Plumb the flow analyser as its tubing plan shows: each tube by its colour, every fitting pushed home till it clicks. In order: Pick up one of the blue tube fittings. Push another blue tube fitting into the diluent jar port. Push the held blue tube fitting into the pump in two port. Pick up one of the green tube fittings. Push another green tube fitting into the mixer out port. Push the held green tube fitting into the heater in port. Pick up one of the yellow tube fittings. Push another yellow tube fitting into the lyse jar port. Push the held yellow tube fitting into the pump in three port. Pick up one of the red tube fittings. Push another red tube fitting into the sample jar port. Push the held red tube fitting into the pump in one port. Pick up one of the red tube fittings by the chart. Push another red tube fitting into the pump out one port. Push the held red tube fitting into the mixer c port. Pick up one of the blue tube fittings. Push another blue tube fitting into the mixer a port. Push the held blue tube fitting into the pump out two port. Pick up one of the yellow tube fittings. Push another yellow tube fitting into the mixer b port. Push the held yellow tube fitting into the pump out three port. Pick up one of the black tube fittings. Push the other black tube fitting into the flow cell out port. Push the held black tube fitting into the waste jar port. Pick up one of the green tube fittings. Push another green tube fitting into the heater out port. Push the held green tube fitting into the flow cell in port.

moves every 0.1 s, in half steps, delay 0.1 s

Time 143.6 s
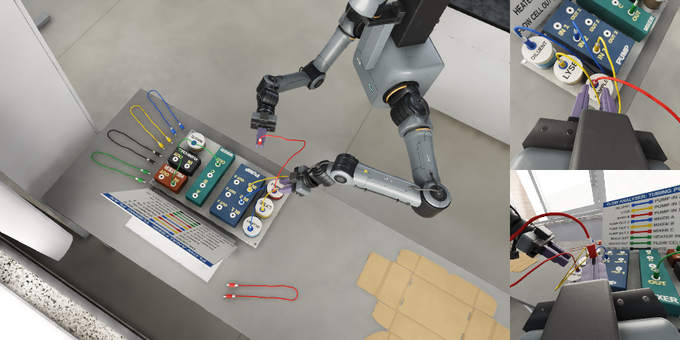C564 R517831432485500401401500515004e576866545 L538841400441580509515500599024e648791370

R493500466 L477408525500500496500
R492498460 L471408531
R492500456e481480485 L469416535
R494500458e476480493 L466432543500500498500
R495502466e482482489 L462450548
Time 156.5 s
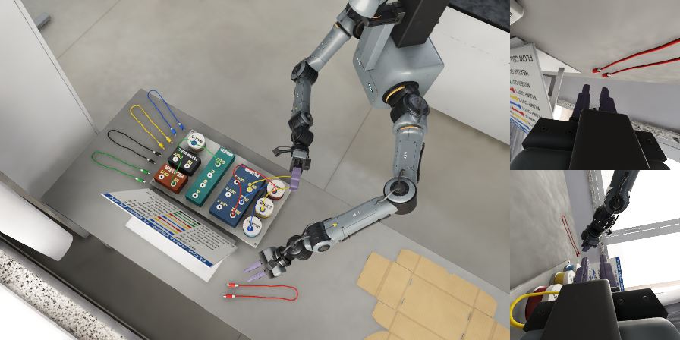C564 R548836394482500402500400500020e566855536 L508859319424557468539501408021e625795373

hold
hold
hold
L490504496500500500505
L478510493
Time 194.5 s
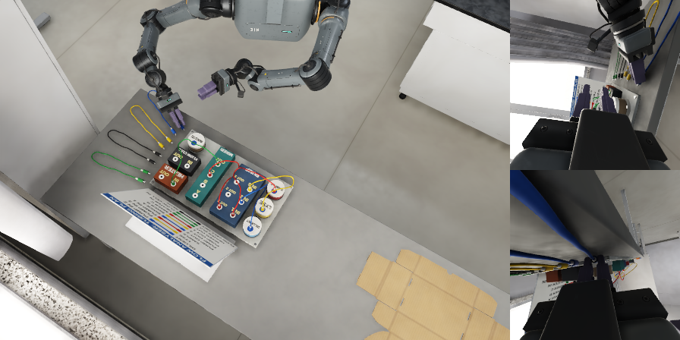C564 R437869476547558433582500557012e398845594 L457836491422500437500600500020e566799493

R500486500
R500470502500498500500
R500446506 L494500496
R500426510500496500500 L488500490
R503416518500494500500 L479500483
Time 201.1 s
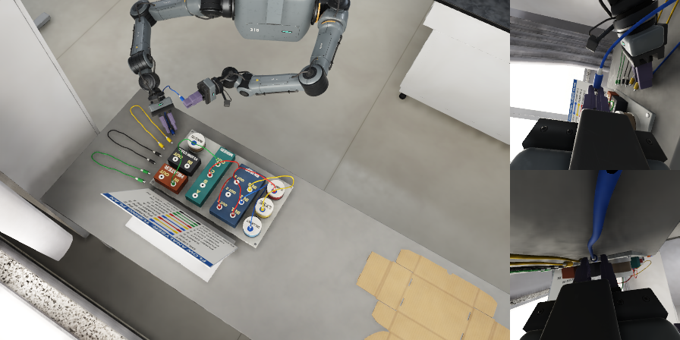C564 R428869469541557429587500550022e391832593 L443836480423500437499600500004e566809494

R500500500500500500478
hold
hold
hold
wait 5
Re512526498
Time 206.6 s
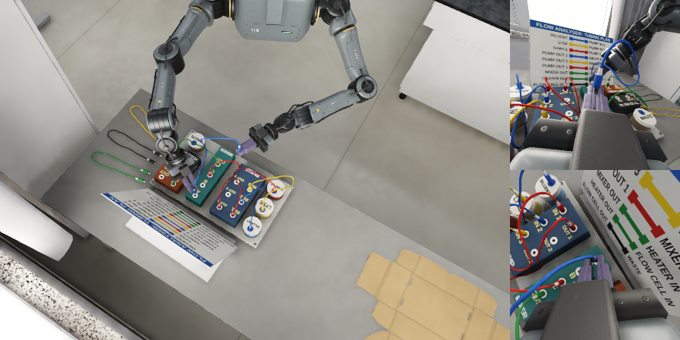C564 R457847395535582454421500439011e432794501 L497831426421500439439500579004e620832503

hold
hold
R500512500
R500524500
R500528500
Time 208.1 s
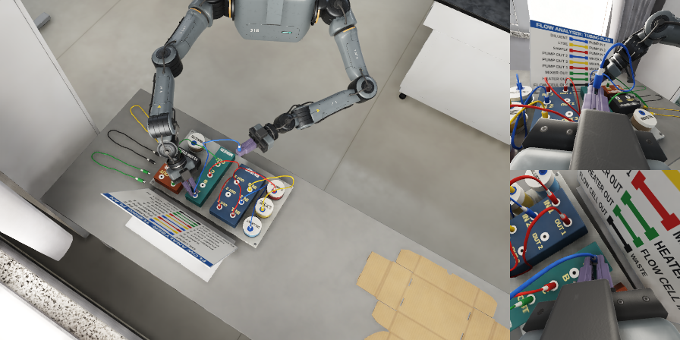C564 R456856395536581453421500439011e429801502 L497831426421500439439500579004e620832503

hold
hold
hold
R498512504502500502500
R500504502500500500513
R500502500
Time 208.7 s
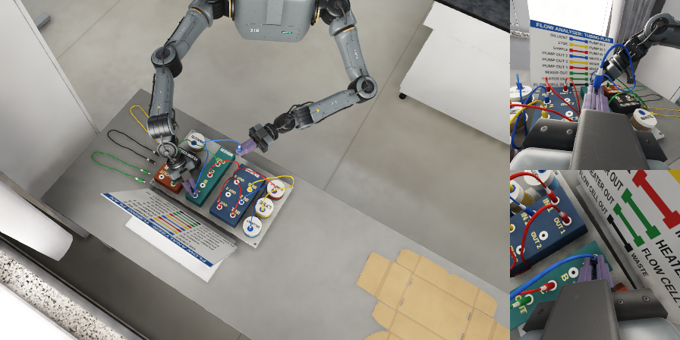C564 R456857395536580453421500439011e429801502 L497831426421500439439500579004e620832503

hold
hold
hold
R500498500
R500496502
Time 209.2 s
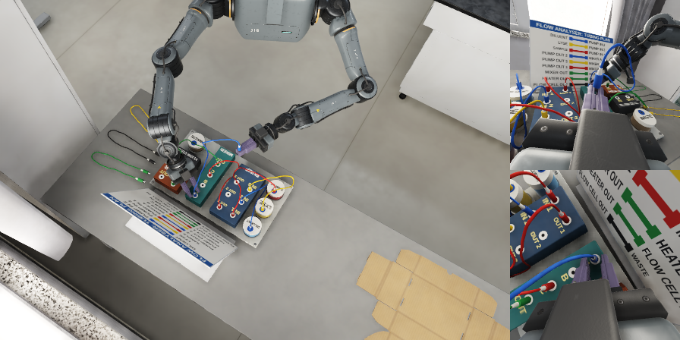C564 R456857396536581453421500439024e430801502 L497831426421500439439500579004e620832503

R496490506
R492478510
R491460518
R493442528
R505426536
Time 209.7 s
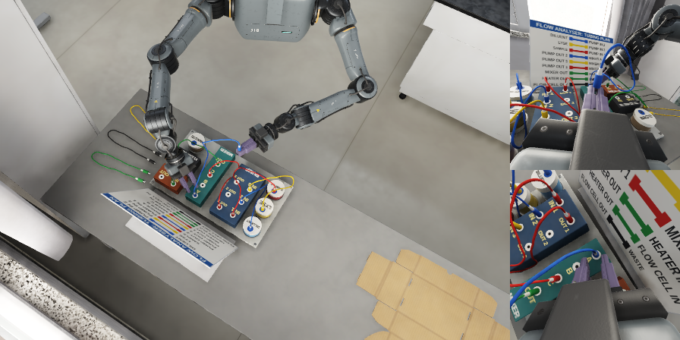C564 R455848400536581453421500439024e423798506 L497831426421500439439500579004e620832503

R524416541502500500500e467468521
R542410542e479454517
R552410544502500502500e485442517
R558414550e489430518
R562420554e493432518
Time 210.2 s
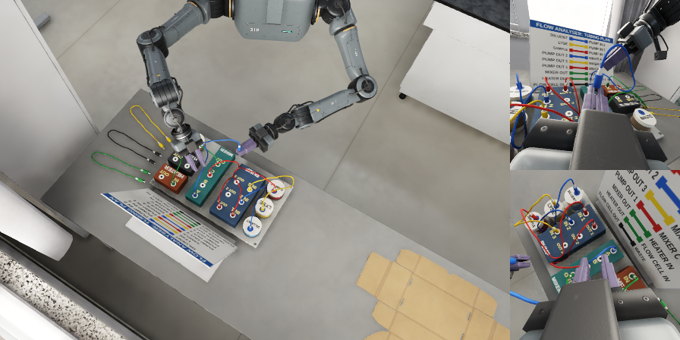C564 R466823412535581453420499440024e417784511 L497831426421500439439500579004e620832503

R567436563502500500500e491442522
R571452571e491450522
R573470573e493470516
R573484569e496480510
R562498552e504480504
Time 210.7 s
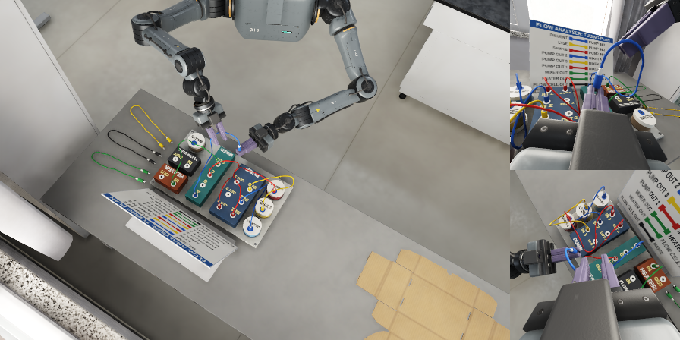C564 R485812431535582454420500440024e414773516 L497831426421500439439500579004e620832503

R549512528e510490496
R532520509e512498492
R518518497e510506490
R506510496
hold
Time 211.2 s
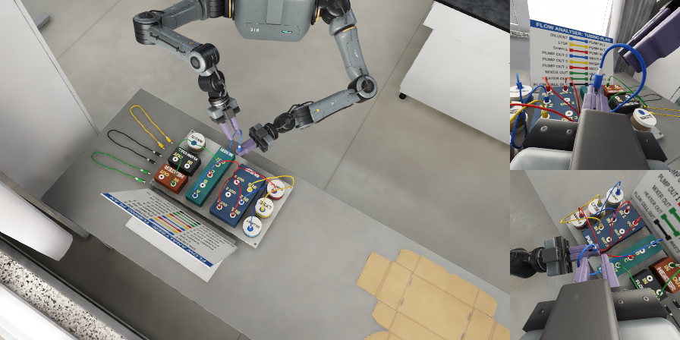C564 R493815434535582454420500440024e416773515 L497831426421500439439500579004e620832503

hold
hold
R504506494
R508514488
R511524484
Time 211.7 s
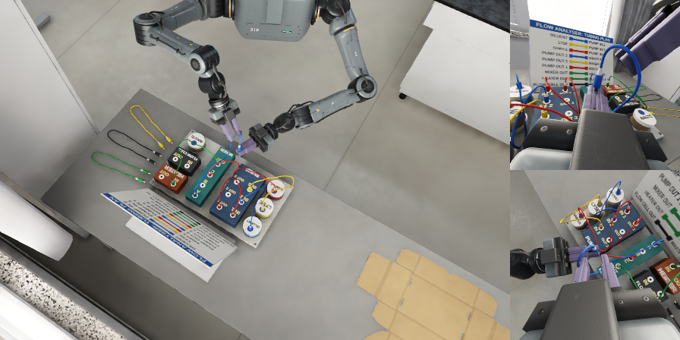C564 R494817433535582454420500440024e417773514 L497831426421500439439500579004e620832503

R513528481502500500500
R513528483
R509522486
R506516492
R504510496
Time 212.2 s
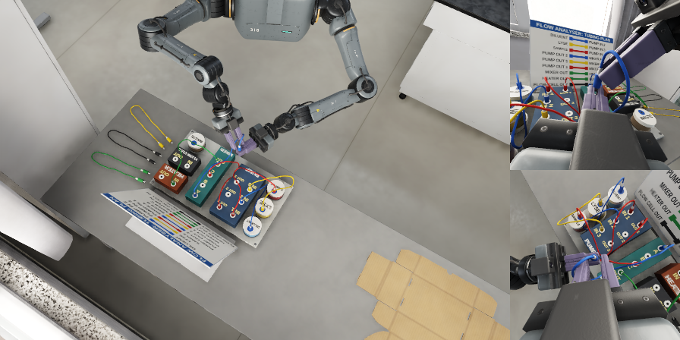C564 R497823429535582455420501439024e420776511 L497831426421500439439500579004e620832503

R502504498
R500502498
R500500498500500500476
R500500500
hold
hold
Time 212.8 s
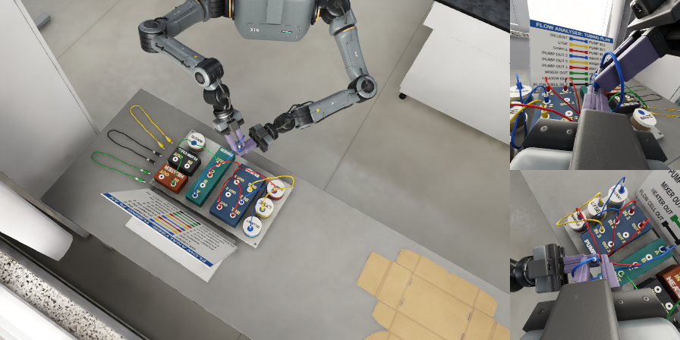C564 R497824429535582455420501439024e420776510 L497831426421500439439500579004e620832503

hold
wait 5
L500500500500500500516
hold
hold
hold
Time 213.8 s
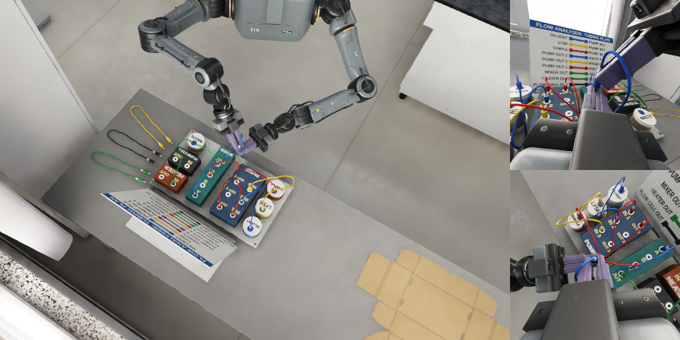C564 R497824429535582455420501439011e420776511 L497831426421500439439500579004e620832503

hold
hold
R500496498 L504500504
R500490498 L512500510
R498490488 L527500519
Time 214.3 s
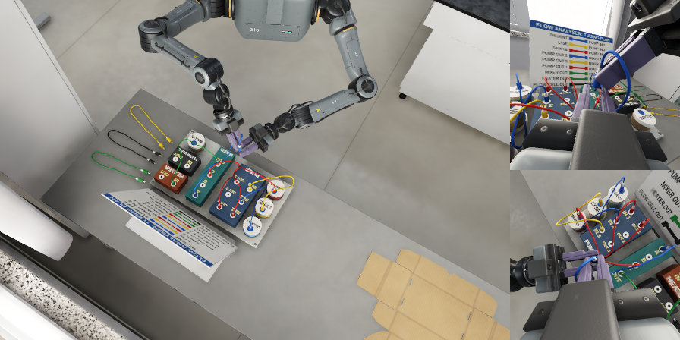C564 R497823428535582455420501439011e421776510 L497831427421500439439500579020e621832504

R491496470 L539500529
R486508449 L539500530
R479524429e533502479 L531500523
R475534417 L517498513
R473538415
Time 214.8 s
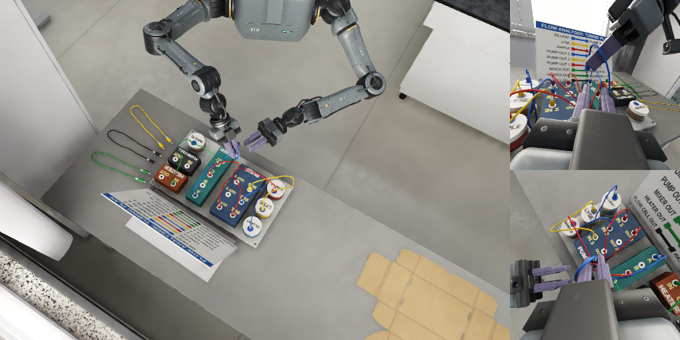C564 R493826415535582455421501439012e428777506 L506831434421500439439500579020e631832508

R477546425 L500500500
R482556439
R486562456
R491562472
R495552486
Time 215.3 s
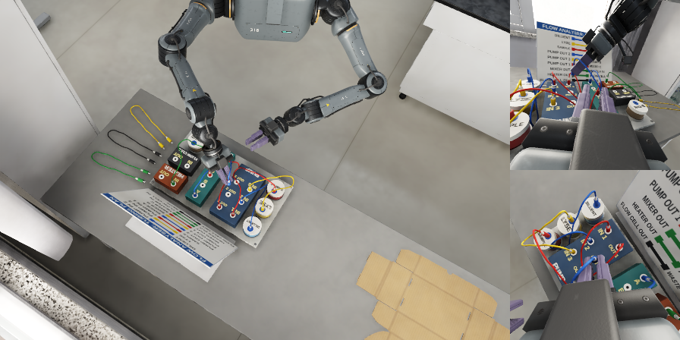C564 R488840398535582455421501439012e438785499 L507831434421500439439500579020e631832509

R498536494
R500520498
hold
hold
hold
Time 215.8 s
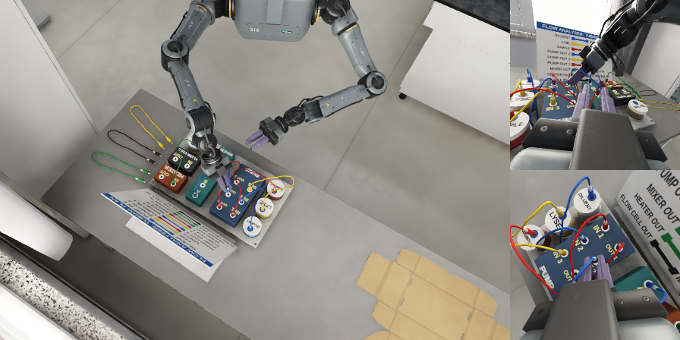C564 R488847397535582455420500440012e438788499 L506831434421500439439500579020e631832509

R500512500
R500522502
R502528502498498500500
R502526500
R500522500
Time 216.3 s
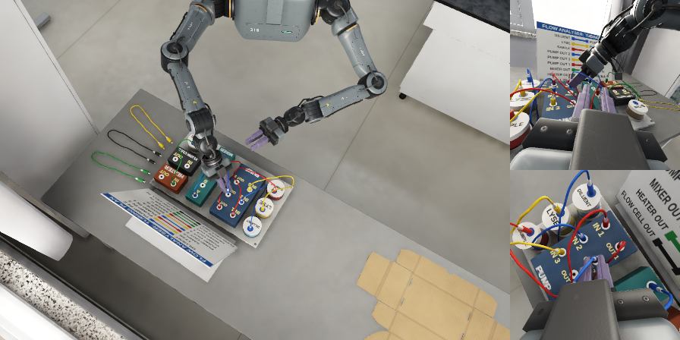C564 R488852397535582455421500439012e438791499 L506831434421500439439500579020e631832509

R498516500
R498514502
R498516504
R496520504
R496524506
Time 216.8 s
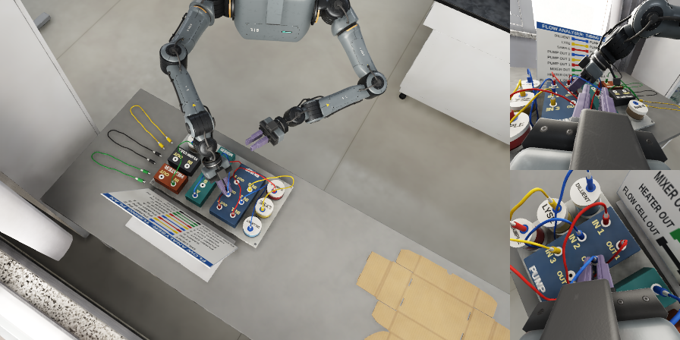C564 R488855397536581454421500439012e436792499 L506831434421500439439500579020e631832509

R494528506e500502500
R494530508
R494528508504502504500
hold
hold
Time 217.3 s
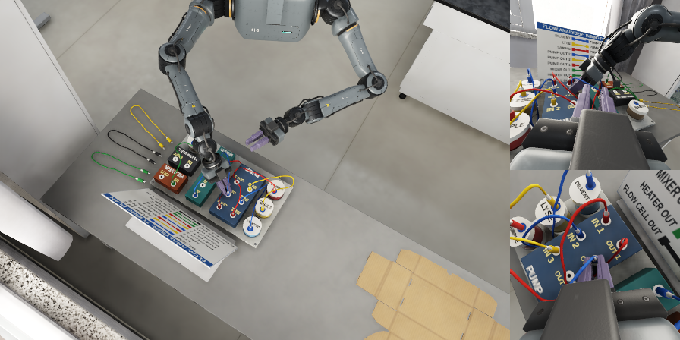C564 R488856397536581453421500439012e435792500 L507831434421500439439500579020e631832509

R498512504502500502500
R500502502500500500512
R500500500500500500500
hold
hold
hold
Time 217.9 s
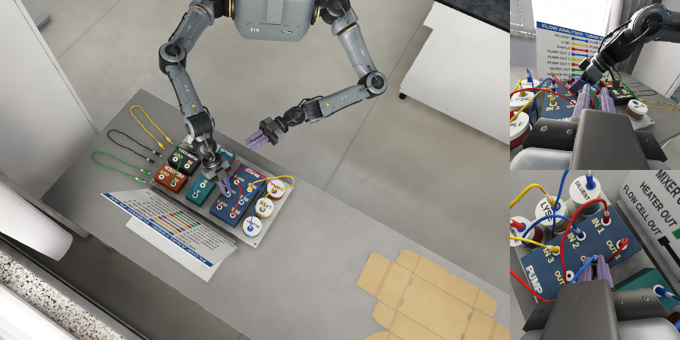C564 R488856397536580453421499438013e436792499 L506831434421500439439500579020e631832509

hold
R500500502
R496490506
R492478510
R487460517
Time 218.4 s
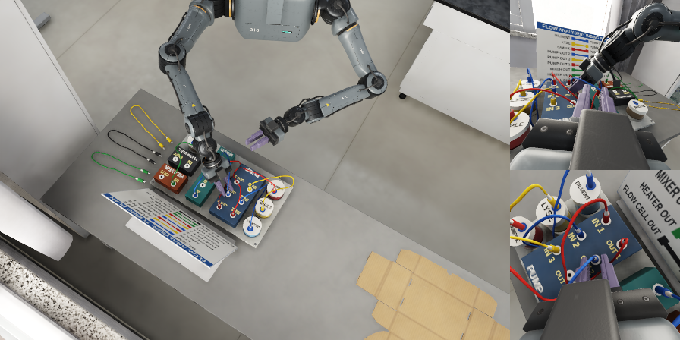C564 R487855398536580453421499439024e434791500 L507831434421500439439500579020e631832509

R483442521
R487422519498500498500
R493410514496500496500
R500400512490500492500
R508394512484498489500e463470527
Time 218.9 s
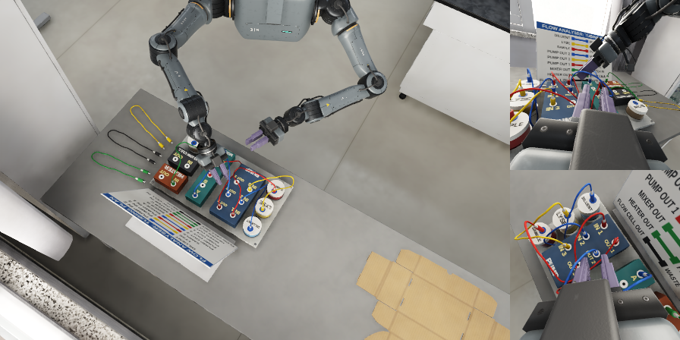C564 R484835403538578450421499439024e426783506 L506831434421500439439500579020e631832509

R512390512479498485500e459474532
R515388513477500481500e457482534
R515394513477500481500
R512402512479500483500
R508426510483500487500
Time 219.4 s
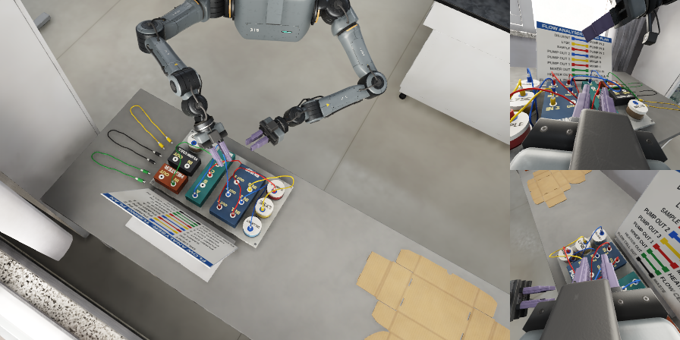C564 R487805406548560436421499439024e415778514 L506831434421500439439500579020e631832509

R504454506490500490500
R504478502
R502492500498498498500
hold
hold
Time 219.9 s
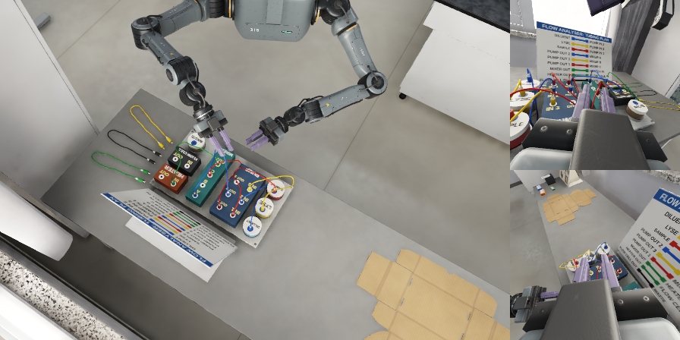C564 R489795407552552433421499438024e414778515 L506831434421500439439500579020e631832509

B500499499
B497492489
B492480475
B490473467
B491476471
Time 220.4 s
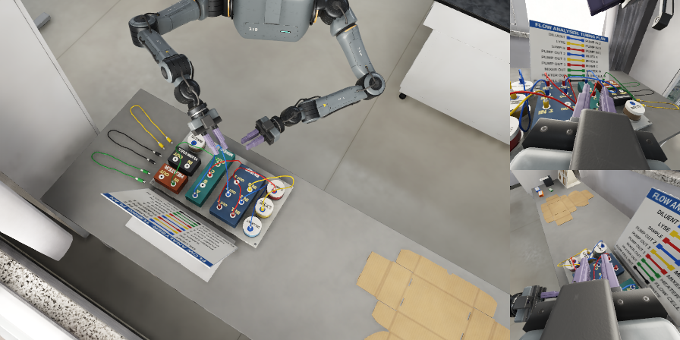C564 R476795411549552430418499442024e402778525 L495831437418500443443500582020e619832505

B495487486
hold
hold
hold
hold
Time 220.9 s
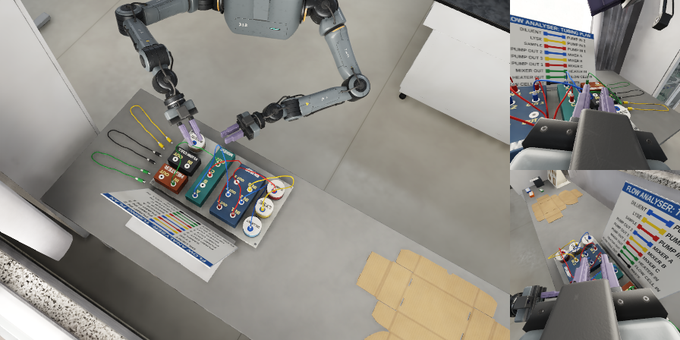C564 R464796416547552428416500445024e398778530 L485831440416500446446500584020e614832504

hold
hold
hold
hold
hold
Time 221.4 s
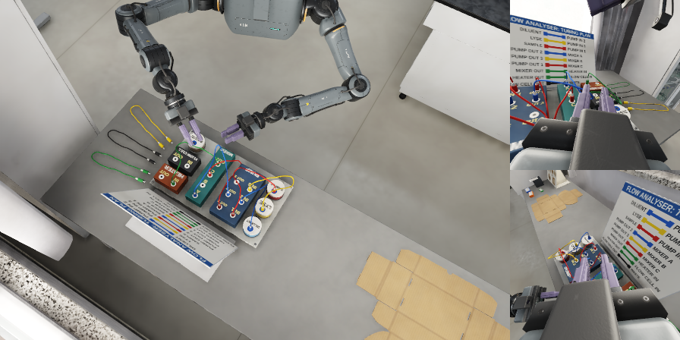C564 R463795416546552428416499445024e398778530 L483831441416500446446500584020e613832504

R492498508496494506497 L492500506496500496500
R487496517491488514500 L488500510490498492500
R477498527485480525500 L481500517484498491500
R465506537477472537500 L471500523477498487500
R456516548472464545500 L465500529473498483500
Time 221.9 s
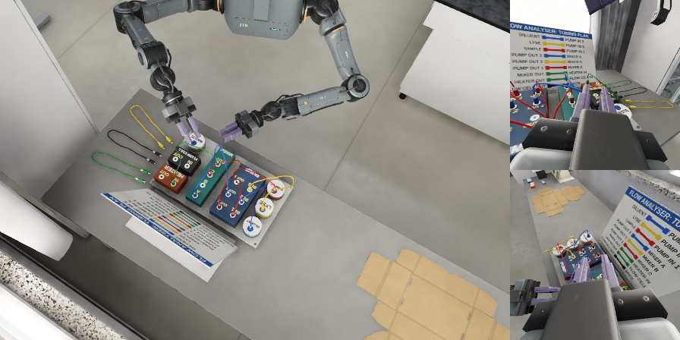C564 R459795420547552429425482437021e393778536 L480831444416500446446512583020e611833503

R452528554468458549500 L461500534469498479500
R452536554468454551500 L455500538465496475500
R454540554466454553500 L454500540461496473500e461494483
R454544554466454553500 L452500542461496473500e457490482
R452544554466454551500 L452500542461496473500
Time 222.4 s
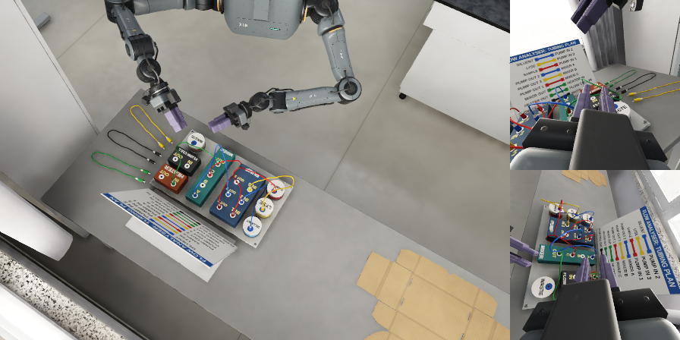C564 R446804435549554432475434429021e381782552 L468831454418500443451550572020e601831499

R452544554464452549500 L452500542461498473500
R452544554464452549500 L452500542461496471500
R454544554464454549500 L452500542461496471500
R454542554464452549500 L452498542461496471500e441482484
R454544552464452549500 L452500540461496471500e437478486
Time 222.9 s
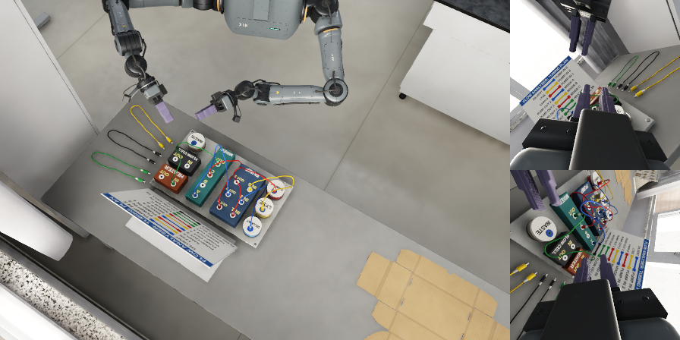C564 R433816450552556436539417460021e374788569 L454831466420500440467583545020e586829495

R454546550462454548500 L452500540463496471500e436480490
R460552546460454548500 L452502542465496473500e434478493
R464560539460454548500 L452506544469498475500e430476495
R473566531458454548500 L456506540473498479500
R477572523458456548500 L459508534477498483500
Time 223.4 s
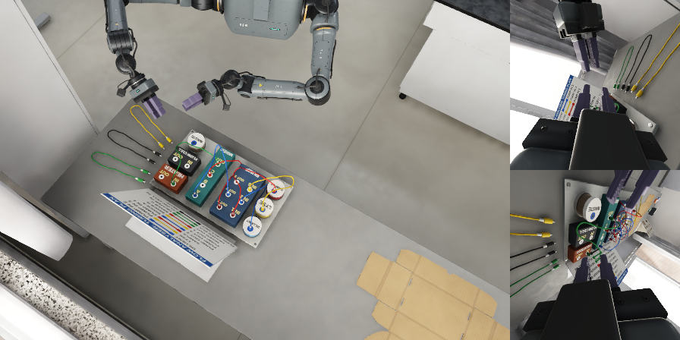C564 R421831463554557438580441515021e372794582 L441832477421500438490599513020e568823493

R479580521460458548500 L467514527483498487500
R481584521462458546500 L475514523488498490500
R485582521467464537500 L483514517494498494500
R485572517473472531500 L490512508
R486556513481480521500 L496508504498500500500
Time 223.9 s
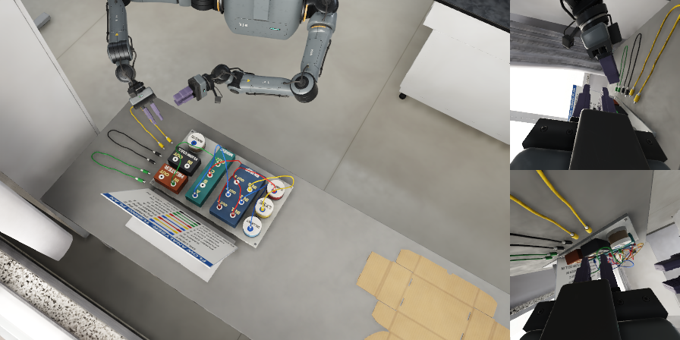C564 R416853469554558439580489559021e371798587 L433835484423500437500600501020e558822495

R492538508488488512500
R496518504
hold
R500502500500500500500
hold
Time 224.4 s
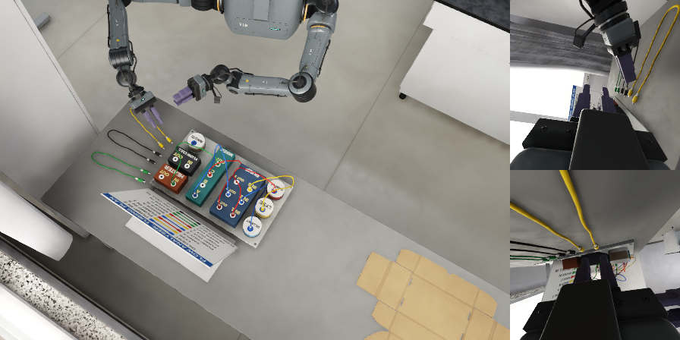C564 R415860470554557438575500566021e371799587 L433836484423499437500600500020e558822495

hold
R508504494
R517508483500498500500
R529514471
R537518463500498500500e504490446 Le502500500
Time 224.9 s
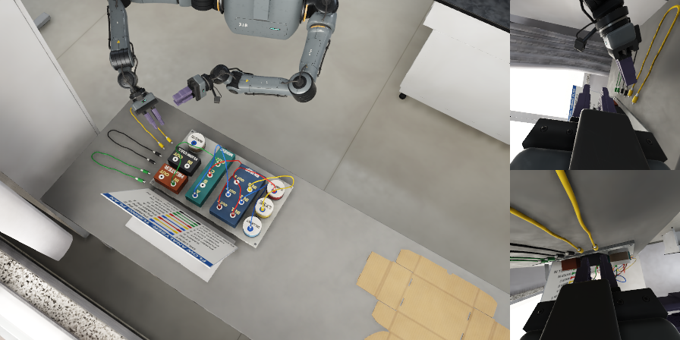C564 R417862468554557439575500566021e372799582 L433836484423499437499600500020e558822495

R535522463500496500500
R529520469
R517524481
R510522492
R504514498
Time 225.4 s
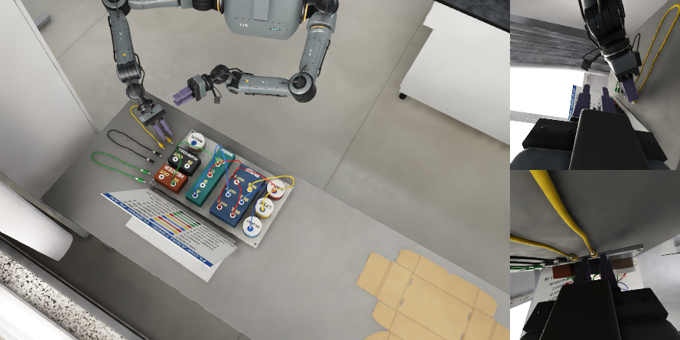C564 R425868460556557440573500568021e373798571 L433836484423499437500600500020e558822495

R500508500
hold
hold
R500500500500500500479
hold
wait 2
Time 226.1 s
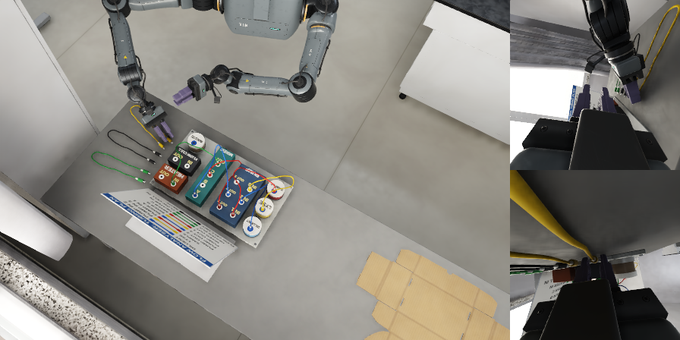C564 R425869460556557440573500568021e373798571 L433836484423499437500600500020e558822495

hold
hold
R500498500
R500486500
R500470500
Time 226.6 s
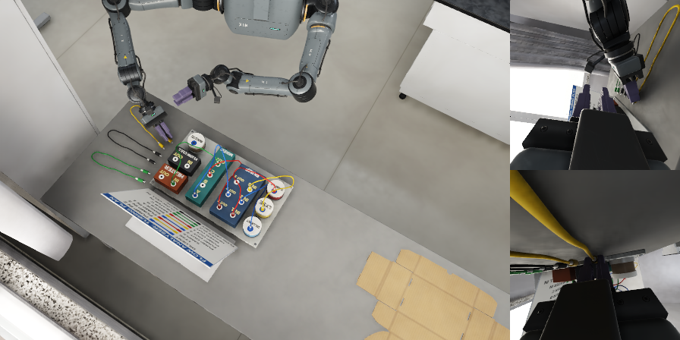C564 R425868460556557440573500568011e373798571 L433836484423499437500600500020e558822495

R498452508
R497436520500502500500
R497432536
R496434550500502500500
R496436558502504500500
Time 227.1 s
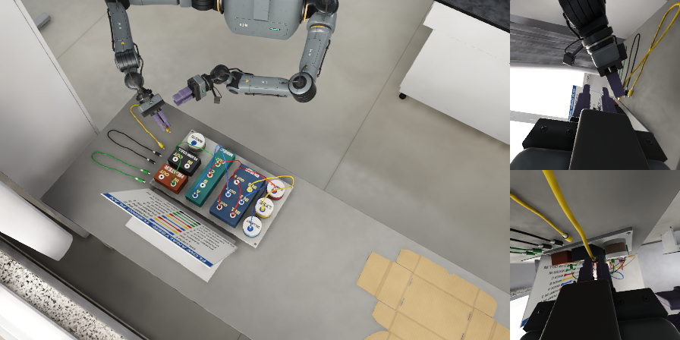C564 R424852467554557438575500566011e372797584 L433836484423499437500600500020e558822495

R496438562502504500500
R494440560500504500500
R496444554
R498458540
R499474524502502500500
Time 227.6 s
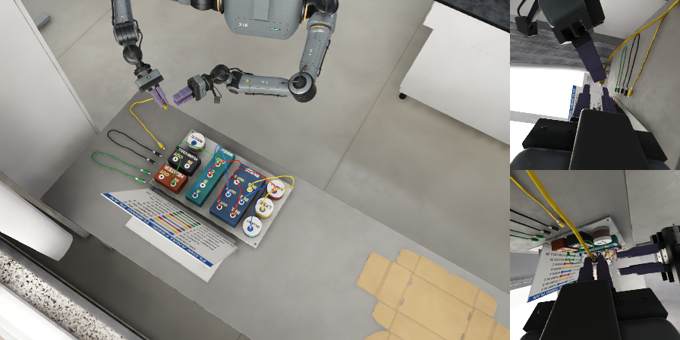C564 R423836482552557437577500564011e372801600 L433836484423499437500600500020e558822495

R498488510
R500496502500500500500
hold
hold
L492500492
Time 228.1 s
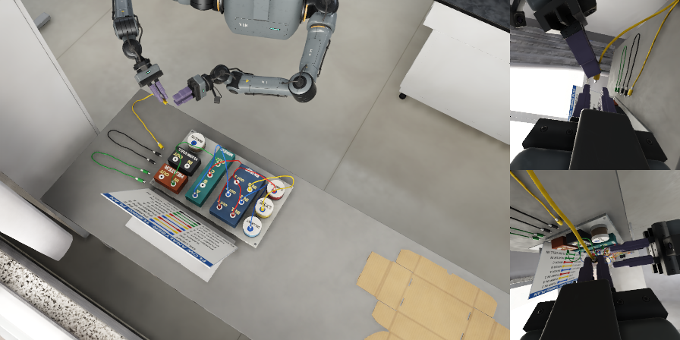C564 R423835484552558437577500563011e373801602 L433836484423499437500600500020e558822495

L481500483502500500500
L475500475
L471500473
L477502479
L486500489
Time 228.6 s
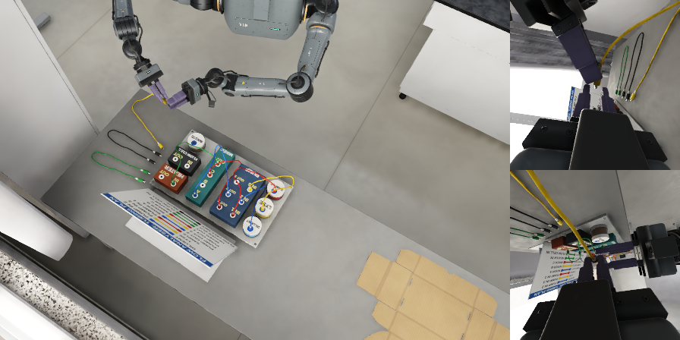C564 R423835484552558437577500563011e373801602 L427836478423500437499600500020e555824497

L494500494
hold
hold
L500500502500500500480
hold
hold
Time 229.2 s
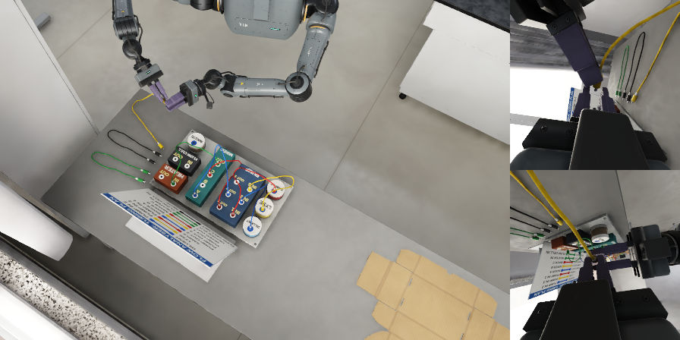C564 R423835484552558437577500563011e373801602 L426836477423500437500600500020e554824497

hold
hold
hold
hold
hold
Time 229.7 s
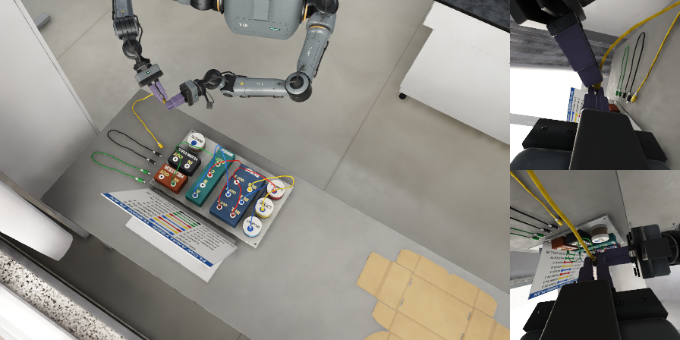C564 R423835484552558437577500563011e373801602 L426836477423500437500600501004e554824497

hold
R500500500500500500510
hold
hold
hold
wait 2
